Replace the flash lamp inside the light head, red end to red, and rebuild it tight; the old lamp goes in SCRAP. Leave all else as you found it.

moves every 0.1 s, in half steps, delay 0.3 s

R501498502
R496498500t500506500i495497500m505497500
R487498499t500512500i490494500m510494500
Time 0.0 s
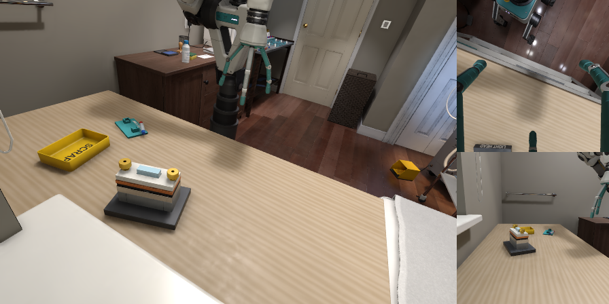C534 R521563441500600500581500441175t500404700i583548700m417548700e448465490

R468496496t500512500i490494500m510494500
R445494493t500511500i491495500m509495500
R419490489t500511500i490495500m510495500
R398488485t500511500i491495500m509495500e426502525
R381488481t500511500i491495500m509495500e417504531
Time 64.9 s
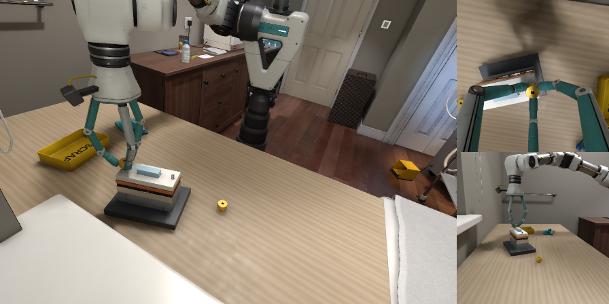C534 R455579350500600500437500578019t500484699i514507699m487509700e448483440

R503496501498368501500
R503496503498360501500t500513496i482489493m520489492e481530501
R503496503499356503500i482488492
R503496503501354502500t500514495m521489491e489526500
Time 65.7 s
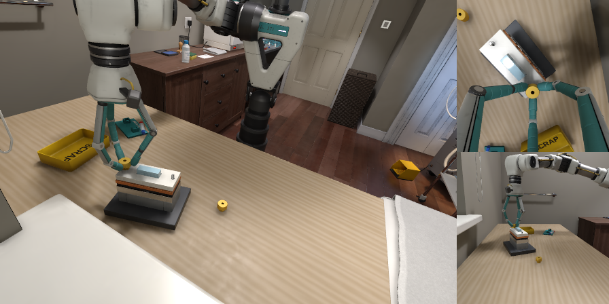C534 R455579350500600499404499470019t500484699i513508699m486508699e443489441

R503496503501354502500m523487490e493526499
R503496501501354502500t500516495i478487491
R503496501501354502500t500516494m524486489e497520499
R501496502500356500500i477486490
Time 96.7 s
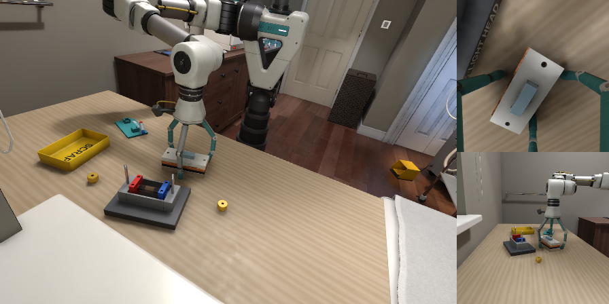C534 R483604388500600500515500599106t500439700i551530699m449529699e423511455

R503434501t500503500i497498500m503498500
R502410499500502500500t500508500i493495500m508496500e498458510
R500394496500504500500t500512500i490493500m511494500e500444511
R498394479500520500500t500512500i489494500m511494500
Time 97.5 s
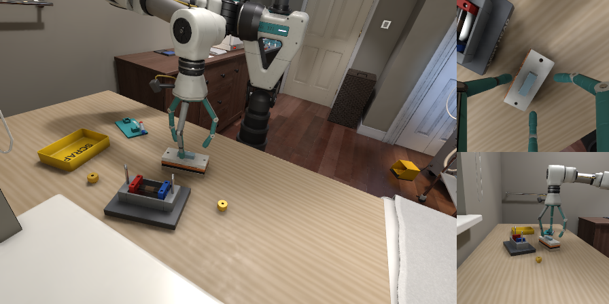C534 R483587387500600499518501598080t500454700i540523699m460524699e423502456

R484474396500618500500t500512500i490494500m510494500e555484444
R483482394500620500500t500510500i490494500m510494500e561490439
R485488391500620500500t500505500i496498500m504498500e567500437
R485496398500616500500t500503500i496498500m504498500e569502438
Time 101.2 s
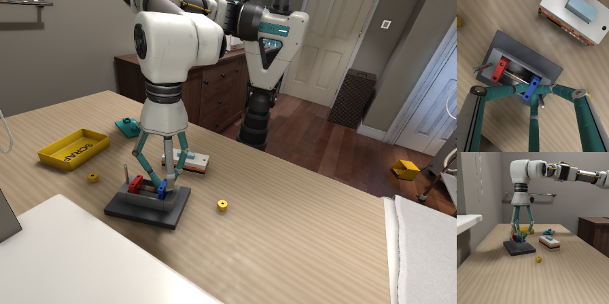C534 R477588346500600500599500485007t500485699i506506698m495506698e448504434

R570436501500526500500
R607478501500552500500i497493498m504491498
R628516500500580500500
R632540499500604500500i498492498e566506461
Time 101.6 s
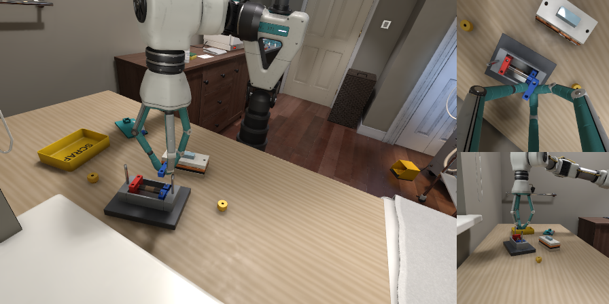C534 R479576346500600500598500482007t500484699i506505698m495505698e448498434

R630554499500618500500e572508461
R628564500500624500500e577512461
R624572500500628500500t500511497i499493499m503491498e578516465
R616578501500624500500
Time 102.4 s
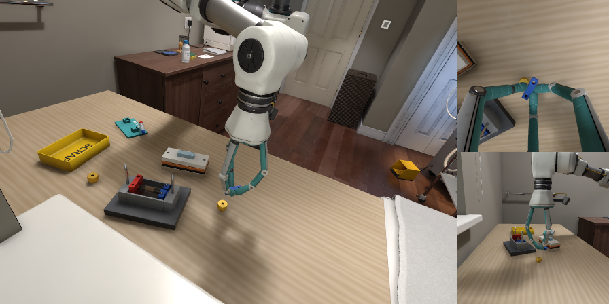C534 R517590347499600501526501403007t500484699i507504699m495504699e470497424

R516542502500522500500e518524492
R507526501
R503514503
hold
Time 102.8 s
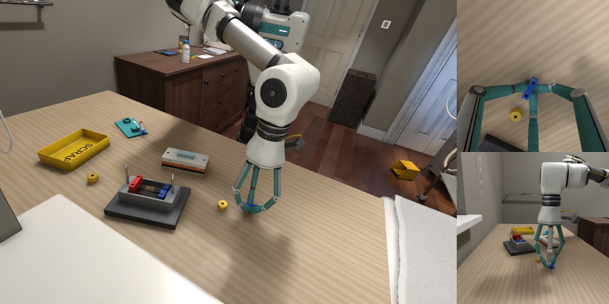C534 R527602347499600500487500401007t500484699i507504699m495504699e477503421

hold
hold
hold
hold
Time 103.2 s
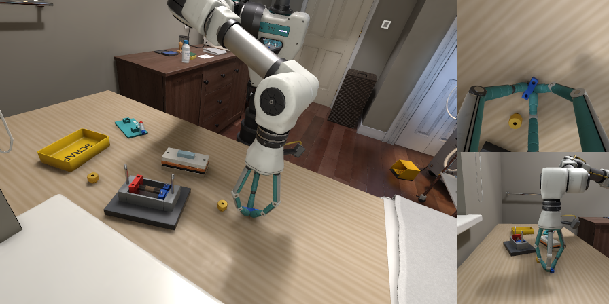C534 R527604347499600500485500401007t500484699i507504699m495504699e479504420

R503500501
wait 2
R501500502t500506498i500497499m501496499
Rt500499500i500500501m501500500
Ri501500500m499500500
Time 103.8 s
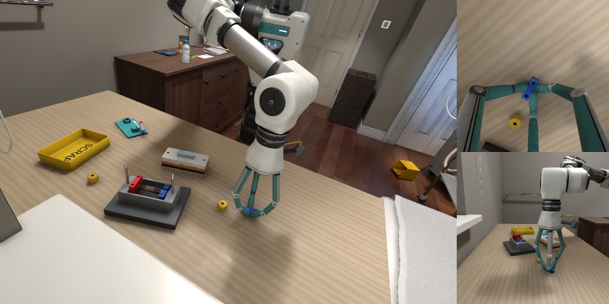C534 R527604347500600500485500401007t500484699i507504699m495504699e479504420

R503500501t500499500i502501500m498500500
R503500501t500498500m497501500
Rt500497500i503501500m497501500
Rt500494500i508504500m490505500
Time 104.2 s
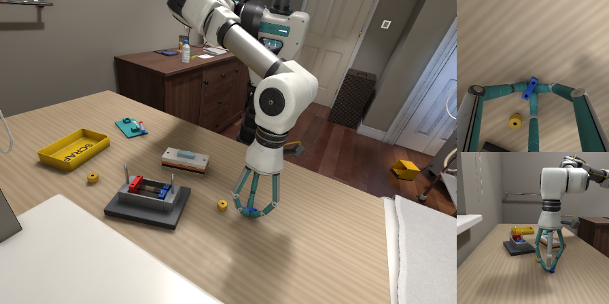C534 R527605347500600500485500401010t500482699i507504699m495505699e478504420

Rt500494501i509505501m489505501
Rt500494501m492503501
Ri504503501m496501501
R503494501t500503500i502501500
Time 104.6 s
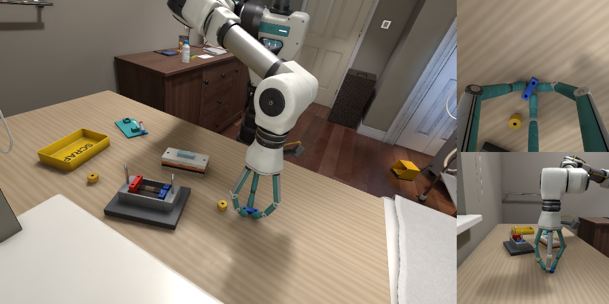C534 R527605347500600500485500401021t500478699i513507699m488508699e479505420

R503486501t500505499i496498499m504497499
R501468502t500509498i490494497m510494497
R498444501500504500500t500509497i488493496m512493496
R486422502500514500500t500500501i505503501m495503501e489458511
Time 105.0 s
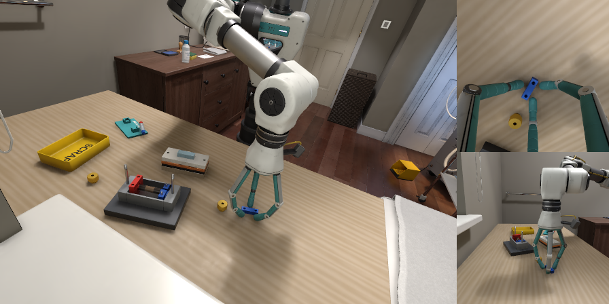C534 R527604347500600500485500401029t500477700i517510699m483510700e479505420

R467404503500528500500i509505503e477444518
R441400505500544500500e463440525
R416406507500562500500e452442529
R399422508500572500500
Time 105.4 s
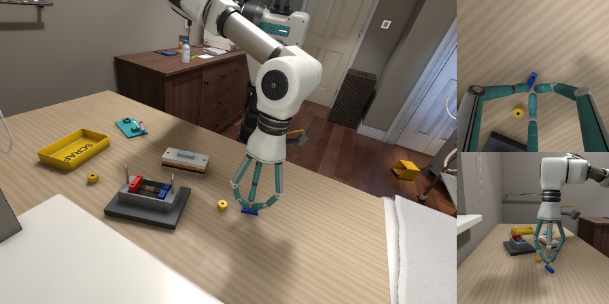C534 R526596347500600500481500402017t500483698i512507698m488506698e477501421

R384438508500578500500
R376454509500580500500
R372466511500582500500e440474534
R369474510500582500500e446478532
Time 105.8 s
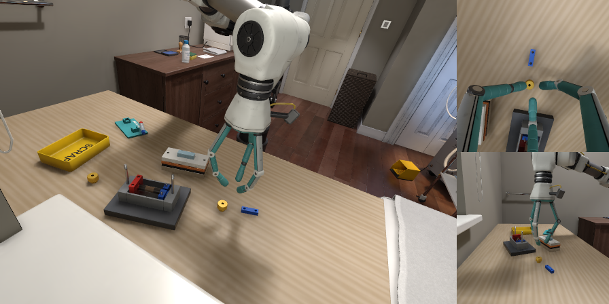C534 R512582347500600500450500413026t500481699i517510699m483510699e470490426

R369480510501582502500e453484533
R367486509501580502500e453494528
R368492510501580502500e456500525
R374496510500578500500e459502526
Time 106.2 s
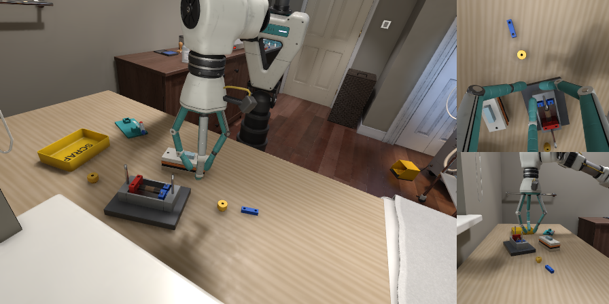C534 R491576348500600500417500444026t500481699i517510699m483510699e459485432

R387500509500576500500e467506520
R409500506498566501500
R435498506499550503500
R463498505501532502500
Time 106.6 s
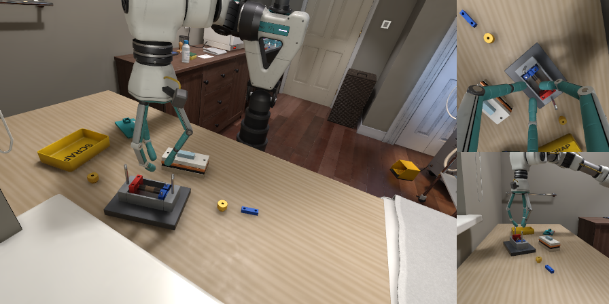C534 R470576349500600500401500485026t500481699i517510699m483510699e451484437

R482498503501518502500
hold
hold
hold
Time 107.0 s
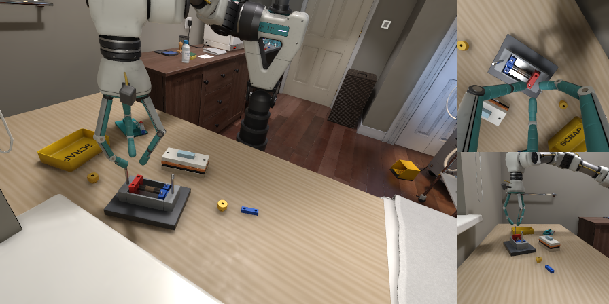C534 R459576349500600500401500513026t500481699i517510699m483510699e448484439

R503498501
R503500501
R504506500
R505516502
R505534502
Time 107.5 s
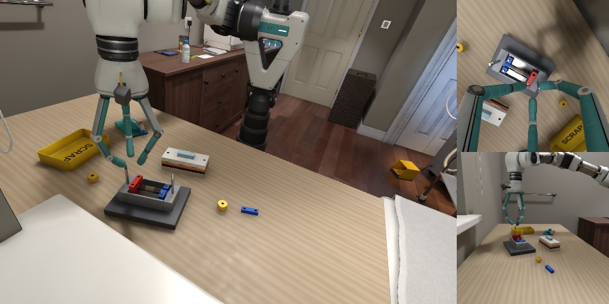C534 R459576349500600500401500515026t500481699i517510699m483510699e448484439

R503552503
R503560501e499534487
R503560501e498534490
R503546501e501526491
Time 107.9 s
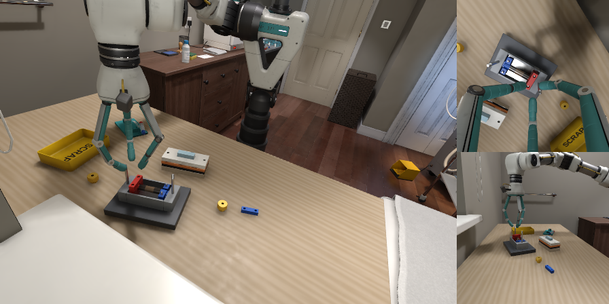C534 R459579349499600500401499515026t500481699i517510699m483510699e448485439

R503534503t500503500i498499500m502499500e500522494
R503520503t500505500i496498500m504498500e500518494
R503510501t500505500e502512495
Rt500505500i496498500m504498500
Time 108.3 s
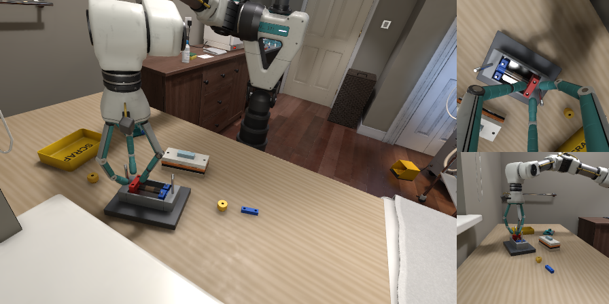C534 R459589349500600500401500515026t500481699i517510699m483510699e447489438

Rt500500499i496497500m504498500
Rt500499500i496497500m499500500
Ri499499500
Rt500507498i497498498m504497498
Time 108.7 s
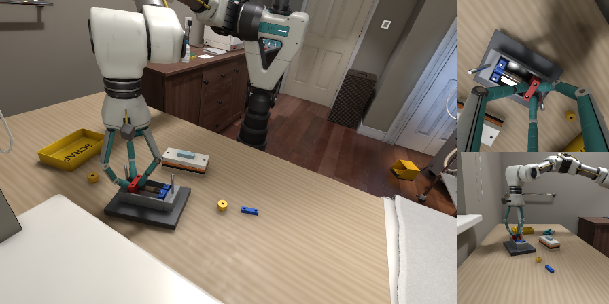C534 R459591349500600500401500515017t500486700i513508700m487508699e447490437

Rt500511496i492495496m511493496
Rt500512497i490493496m513492496
Rt500510497i491492496m509493497
Ri494492497m505493498
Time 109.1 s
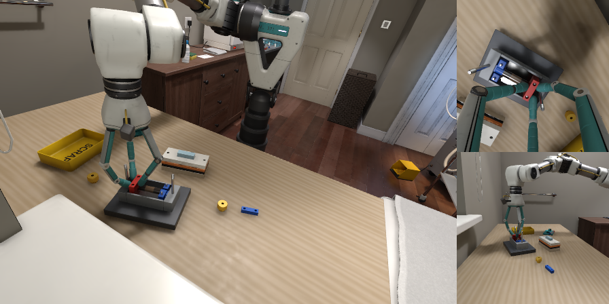C534 R459591349500600500401500515014t500486699i510507699m488508699e447490437

Ri494493497m505494497
R503496503
hold
hold
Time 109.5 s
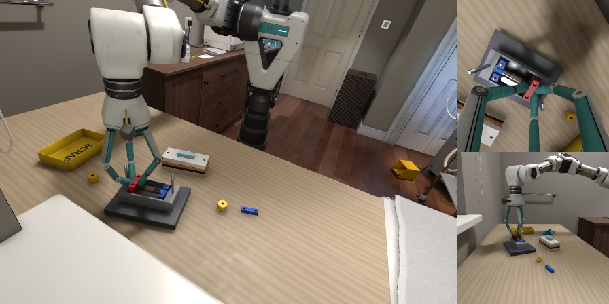C534 R459591349500600500401500515008t500486699i506507698m494507698e447490437

R503496501
hold
hold
R503488501
